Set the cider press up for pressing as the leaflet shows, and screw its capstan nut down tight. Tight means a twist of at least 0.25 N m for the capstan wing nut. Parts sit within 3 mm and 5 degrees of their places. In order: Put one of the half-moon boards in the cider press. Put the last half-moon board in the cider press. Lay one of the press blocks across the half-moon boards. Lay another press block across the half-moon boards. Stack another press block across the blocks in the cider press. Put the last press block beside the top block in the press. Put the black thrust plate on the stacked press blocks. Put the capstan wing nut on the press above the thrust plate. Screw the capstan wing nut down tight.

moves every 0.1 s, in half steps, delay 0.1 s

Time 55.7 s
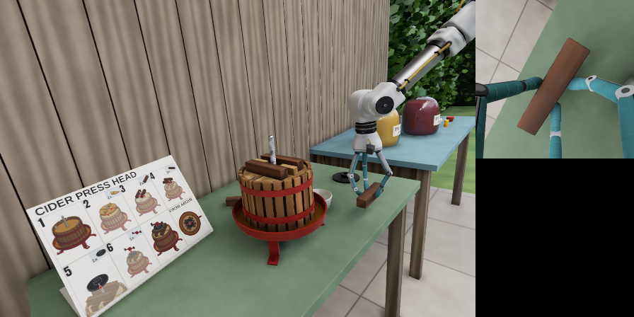C518 R590602441503600497432505573034t500475700i519513700m481512699e661475424

R413374451498486498500
R411376449498484498500e472492512
R409376449500484500500e462496514
R406378452500488500500e454504515
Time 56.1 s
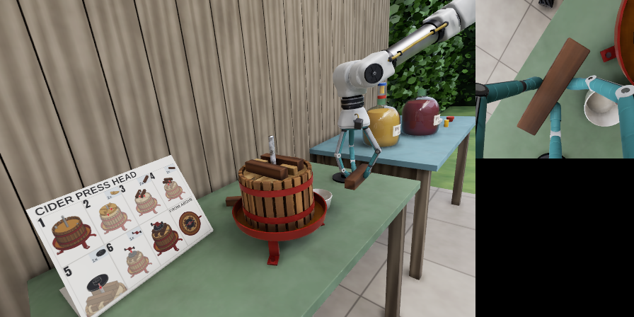C518 R576581432504600496426505567034t500475700i519513700m481512699e657474426

R402384452498492500500e440510517
R390394458e418522519
R379404462498500500500e402524519
R368422468500508500500e381530516
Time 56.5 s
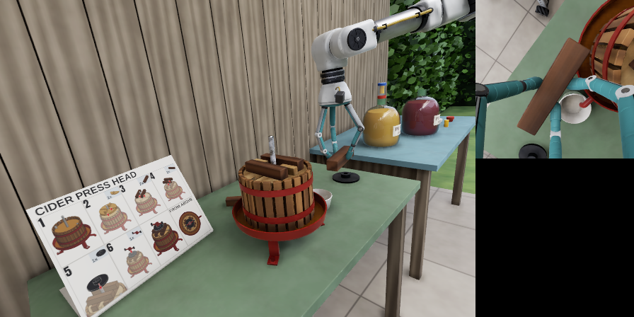C518 R561564426503600496423505563034t500475700i519513700m481512699e649476428

R359438475500514502500e374526511
R358460484500518502500
R365480491500520502500
R394500494500516500500
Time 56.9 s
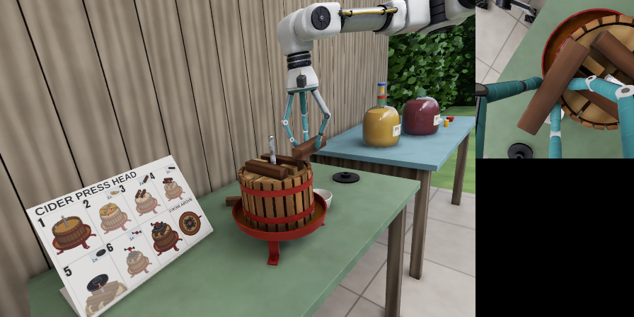C518 R535553421503600495428505569034t500475700i519513700m481512699e622482429

R425512497500512500500
R459510498500508502500
hold
R497500496
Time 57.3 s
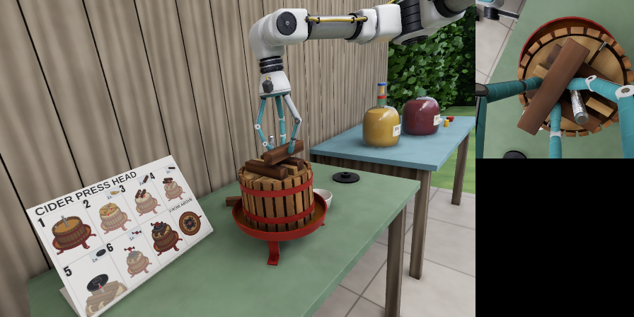C518 R522554420503600494433506574034t500475700i519513700m481512699e612484428

hold
hold
hold
R500498500
R498498502502500498500
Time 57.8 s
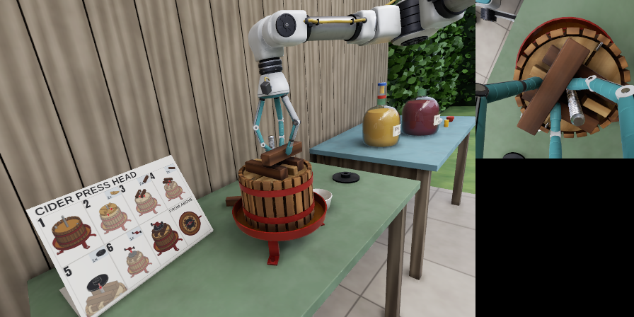C518 R522555420502600495433505574034t500475700i519513700m481512699e613484428

R495500507
R495504505
R498506502500500498500
R502510500
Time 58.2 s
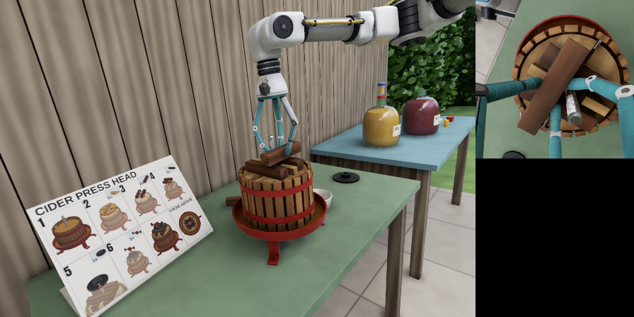C518 R521555422503600495433506574034t500475700i519513700m481512699e611485427

R502510498
R501512496
R499510496
hold
